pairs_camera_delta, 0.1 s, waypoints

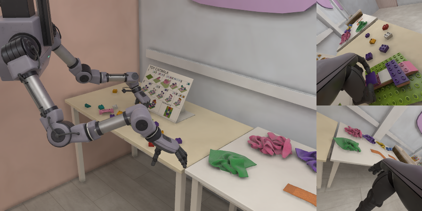R 39 223 1248, -1 91 41, 99 -4 11, 96, tips 15 -12 123, 26 105 124, 5 106 125, -16 106 122, -40 102 103. L -103 45 2056, -1 90 44, -77 -28 57, 15, tips 15 -25 109, 23 -65 110, 5 -45 63, -12 -43 56, -28 -40 50. Base. Camera 910, 1 -91 -41

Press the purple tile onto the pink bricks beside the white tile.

R: position x=-1 y=+0 z=+0 thumb thumb_x=+0 thumb_y=+0 thumb_z=+0 | L: position x=+0 y=+4 z=+2 rotation rx=+0.5 ry=-0.9 rz=-0.4 grip=-15 thumb thumb_x=+1 thumb_y=-4 thumb_z=-2 index index_x=-1 index_y=+3 index_z=-2 middle middle_x=+0 middle_y=+0 middle_z=+0 ring ring_x=+0 ring_y=+1 ring_z=+1 little little_x=+0 little_y=+0 little_z=+0 | base forward=+0 left=+0 turn_left=+0.0
